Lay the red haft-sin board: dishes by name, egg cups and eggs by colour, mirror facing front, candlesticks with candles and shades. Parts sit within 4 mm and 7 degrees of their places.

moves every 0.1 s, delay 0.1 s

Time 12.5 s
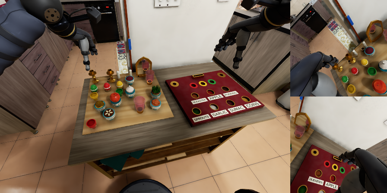C548 R572555345500600500493500600096t515488623i521606624m504606625r487607622l472604602e621506254 L446565357500600500507500400096t515512623i521394624m504394625r487393622l472396602e388554291 E496548

hold
B500500497
B500500490
B500500479
B500500468
R502500499 L502499500 B500500458
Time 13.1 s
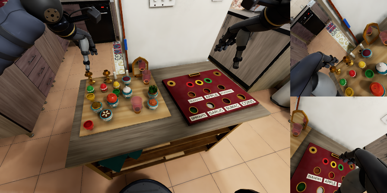C548 R572555345500600500493500600096t515488623i521606624m504606625r487607622l472604602e621506256 L446565357500600500507500400096t515512623i521394624m504394625r487393622l472396602e388554290 E496548

R502500499 L502500500 B500500450
L502500500 B500500442
B500500436
R501500499 B500500431
B500500427
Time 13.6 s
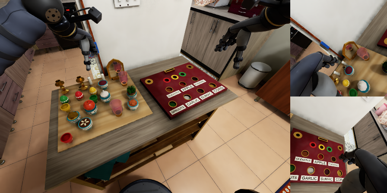C548 R573555345500600500493500600096t515488623i521606624m504606625r487607622l472604602e620507257 L446565357500600500507500400096t515512623i521394624m504394625r487393622l472396602e387554288 E496548

B500500424
B500500422
B500500422
B500500424
B500500427
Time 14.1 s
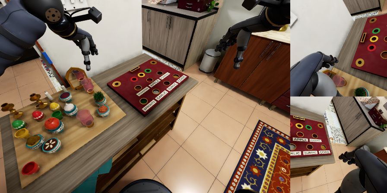C548 R573555345500600500493500600096t515488623i521606624m504606625r487607622l472604602e620507257 L446565357500600500507500400096t515512623i521394624m504394625r487393622l472396602e386554288 E496548

B500500431
B500500436
B500500443
B500500451
R499499500 B500500460
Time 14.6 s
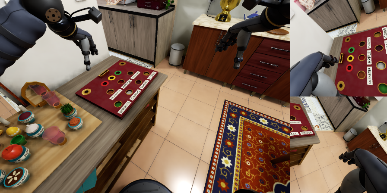C548 R573555345500600500493500600096t515488623i521606624m504606625r487607622l472604602e620507256 L446565357500600500507500400096t515512623i521394624m504394625r487393622l472396602e387554289 E496548

B500500470
R498500501 L498500500 B500500480
B500500490
L498500499 B505500497
B518500500
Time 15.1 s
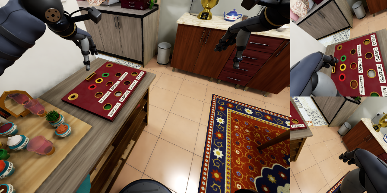C548 R572555345500600500493500600096t515488623i521606624m504606625r487607622l472604602e621507254 L446565357500600500507500400096t515512623i521394624m504394625r487393622l472396602e388554291 E496548

B531500501
B536500501
B529500501
B515500501
B503500503
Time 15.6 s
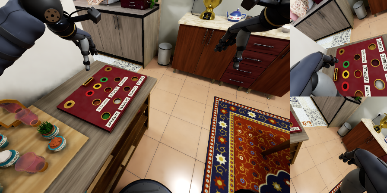C548 R572556344500600499493501600096t515488623i521606624m504606625r487607622l472604602e621506251 L446566356500600499507499400096t515512623i521394624m504394625r487393622l472396602e389554287 E496548

B498500508
B498500514
B500500520
R498503508 B501500526
R498502505 L499503504 B501500532
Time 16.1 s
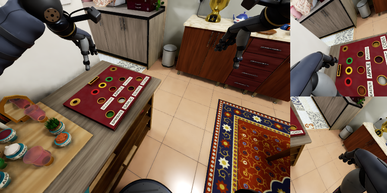C548 R572555345500600500493500600096t515488623i521606624m504606625r487607622l472604602e621507253 L446565357500600500507500400096t515512623i521394624m504394625r487393622l472396602e389554292 E496548

B500500538
B499500543
L499499498 B499500548
B500500552
L499501502 B501500557
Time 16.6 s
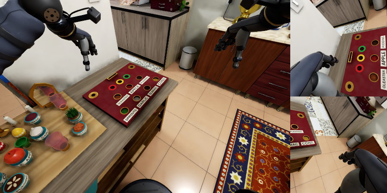C548 R572555345500600500493500600096t515488623i521606624m504606625r487607622l472604602e621506253 L446565357500600500507500400096t515512623i521394624m504394625r487393622l472396602e390554294 E496548

B500500561
R499499499 B500500565
L499499498 B500500569
R499500500 B500500572
B500500575
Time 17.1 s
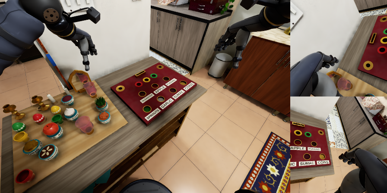C548 R572555345500600500493500600096t515488623i521606624m504606625r487607622l472604602e622506251 L446565357500600500507500400096t515512623i521394624m504394625r487393622l472396602e390554294 E496548

B500500577
B500500580
B500500581
B500500583
B500500584
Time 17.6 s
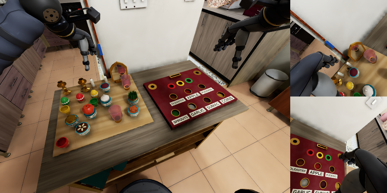C548 R572555345500600500493500600096t515488623i521606624m504606625r487607622l472604602e622506251 L446565357500600500507500400096t515512623i521394624m504394625r487393622l472396602e390554294 E496548

B500500584
B500500584
B500500583
B500500583
B500500581
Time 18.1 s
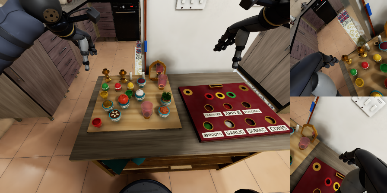C548 R572555345500600500493500600096t515488623i521606624m504606625r487607622l472604602e622506251 L446565357500600500507500400096t515512623i521394624m504394625r487393622l472396602e390554294 E496548

B500500579
B500500577
B500500575
B500500572
B500500568
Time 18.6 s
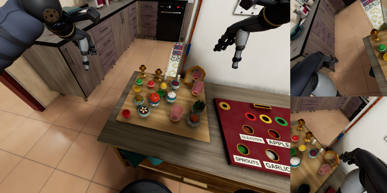C548 R572555345500600500493500600096t515488623i521606624m504606625r487607622l472604602e621506251 L446565357500600500507500400096t515512623i521394624m504394625r487393622l472396602e390554294 E496548

B500500564
B500500560
B500500555
B500500551
R501500499 B500500546
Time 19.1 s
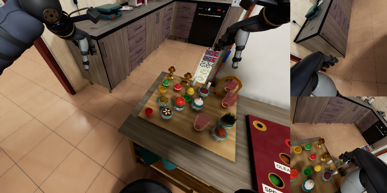C548 R572555345500600500493500600096t515488623i521606624m504606625r487607622l472604602e621506252 L446565357500600500507500400096t515512623i521394624m504394625r487393622l472396602e390554293 E496548

B500500541
L501499500 B500500535
B500500530
L501500500 B500500525
B500500519
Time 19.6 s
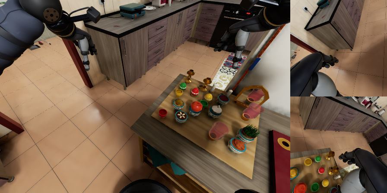C548 R572555345500600500493500600096t515488623i521606624m504606625r487607622l472604602e621506253 L446565357500600500507500400096t515512623i521394624m504394625r487393622l472396602e389554292 E496548

L501500500 B500500512
R502500499 B500500506
R502500499
hold
hold
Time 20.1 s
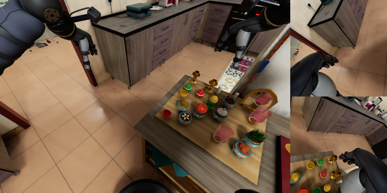C548 R572555345500600500493500600096t515488623i521606624m504606625r487607622l472604602e621506254 L446565357500600500507500400096t515512623i521394624m504394625r487393622l472396602e388554291 E496548

L500500500
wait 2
E498500
E483500
E456499
E422499
E392499
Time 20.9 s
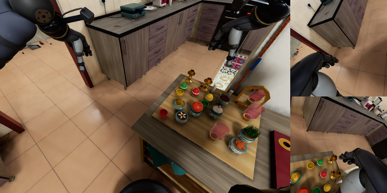C548 R564555350500600500486500599096t515488623i521606624m504606625r487607622l472604602e619506262 L438565353500600500514500401096t515512623i521394624m504394625r487393622l472396602e384554283 E492548

E371499
E364498
E370498
E390499
E422499
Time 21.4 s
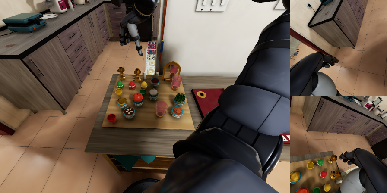C547 R477555363500600500428500570096t515488623i521606624m504606625r487607622l472604602e574507328 L375565288500600500572500430096t515512623i521394624m504394625r487393622l472396602e376554200 E454547

E456500
hold
hold
hold
hold
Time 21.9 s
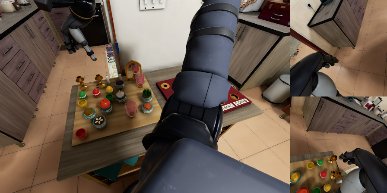C547 R442555352500600500412500548096t515488623i521606624m504606625r487607622l472604602e544507344 L364565252500600500588500452096t515512623i521394624m504394625r487393622l472396602e388554168 E439547

hold
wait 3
Re500497501 Le500498499
R500501500e500494502 L500501500e500497498
Re500493502 Le500496497
Re500492502 Le501495497
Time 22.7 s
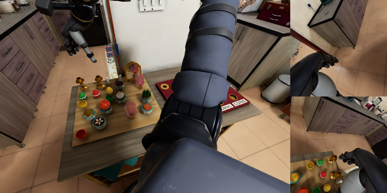C547 R442558352500600500412500548096t515488623i521606624m504606625r487607622l472604602e544508344 L364568251500600500588500452096t515512623i521394624m504394625r487393622l472396602e388556167 E439547

Re500491502 Le501494496
Re499489503 Le501493496
Re499487504 Le501492496
Re499486504 Le501491496
Re498485503 Le501490495
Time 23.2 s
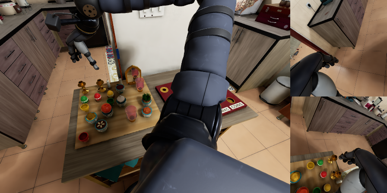C547 R441566352500600500412500548096t515488623i521606624m504606625r487607622l472604602e544510346 L364576251500600500588500452096t515512623i521394624m504394625r487393622l472396602e389560165 E439547

Re498485503 Le502490495
Re497485504 Le502490496
Re497484504 Le502490496
Re496484504 Le502489496
Re496484504 Le502489496
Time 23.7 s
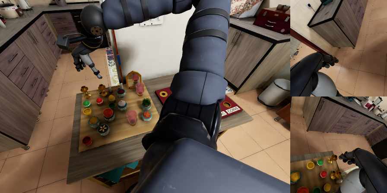C547 R441577352500600500412500548096t515488623i521606624m504606625r487607622l472604602e542512348 L364587251500600500588500452096t515512623i521394624m504394625r487393622l472396602e390565163 E439547

Re496484504 Le502489496
Re495484504 Le502489496
Re495484504 Le502489497
Re495485504 Le502489497
Re495486504 Le502489497
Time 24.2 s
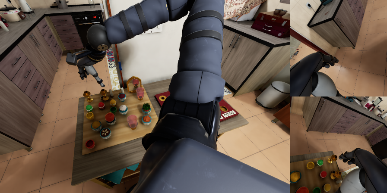C547 R441588352500600500412500548096t515488623i521606624m504606625r487607622l472604602e540515350 L364598251500600500588500452096t515512623i521394624m504394625r487393622l472396602e391570161 E439547

Re495487505 Le502489497
Re495487505 L500499500e502489498
R500499500e495489504 Le502490498
Re497492504 Le502493498
hold
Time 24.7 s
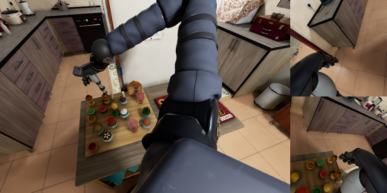C547 R442598352500600500412500548096t515488623i521606624m504606625r487607622l472604602e536517352 L364608251500600500588500452096t515512623i521394624m504394625r487393622l472396602e392574160 E439547

Re498496502 Le501495499
hold
hold
hold
hold
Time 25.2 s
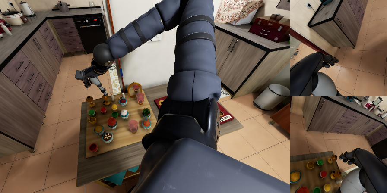C547 R442600352500600500412500548096t515488623i521606624m504606625r487607622l472604602e535518353 L364610251500600500588500452096t515512623i521394624m504394625r487393622l472396602e392574159 E439547

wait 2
Re503508504
R500499499e508521509
Re509529511
Re508530510
Re507530509
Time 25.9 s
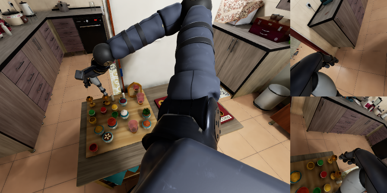C547 R441600351500600500412500548096t515488623i521606624m504606625r487607622l472604602e538526357 L364611251500600500588500452096t515512623i521394624m504394625r487393622l472396602e392574159 E439547

Re506526507
Re504522505
Re503520504
Re502518503
Re503518503
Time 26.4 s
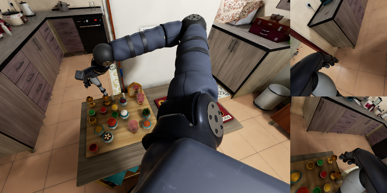C547 R442600351500600500412500548096t515488623i521606624m504606625r487607622l472604602e541540360 L364611251500600500588500452096t515512623i521394624m504394625r487393622l472396602e392574159 E439547

Re501515502
R500500500e502514502
Re500509501
hold
hold
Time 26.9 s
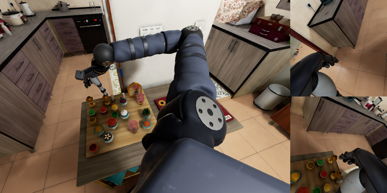C547 R442601351500600500412500548096t515488623i521606624m504606625r487607622l472604602e542547361 L364611251500600500588500452096t515512623i521394624m504394625r487393622l472396602e392574159 E439547

R510507502500498500500t500505501i500495501m500494500r500494500l500496502 L504499488500499500500
R521515504500496500500t500512501i500488501m500488500r500488500l500491505e525510494 L509499475500497500500
R533523506500494500500t500511501i500487501m500488500r500488500l500492504e538517488 L514499463500496500500
R541528507500492500500t500511500i500490500m500489500r500489500l501494503 L518499454500496500500
R544532507500491500500t500508501i500497500m500498500r500494500l501495502e549541476 L519500450500495500500
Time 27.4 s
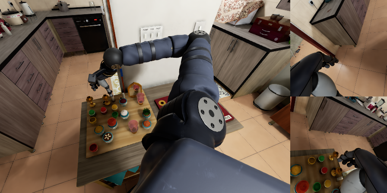C547 R450607353500600500410500543082t515498624i521594626m504596625r488596622l472597606e552552358 L367610242500600500590500456096t515512623i521394624m504394625r487393622l472396602e396573150 E439547

R543533508500491500500t500503500i500498500m500497500r500498500l501500500e549552469 L518499450500495500500
R542532508500491500500t500507500i500497500m500498500r500499500l500497501e543556462 L518500450500495499500
R542533508500491500500t501515499i500492500m500495499e537548458 L517500450500495499500
R543534508500491500500t500501500i500499500m500499500e531542456 L517500450499495500500
R542533508500491500500t500494500i500502500e525533458 L517500452499495500500
